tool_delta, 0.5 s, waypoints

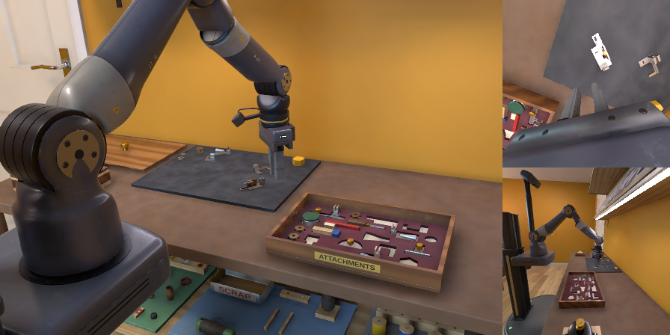R 37 455 1073, 1 100 -1, -29 1 96, 23. Base. Camera 515, -2 38 92, 100 6 0

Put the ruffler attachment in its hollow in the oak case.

R522546506500500475500
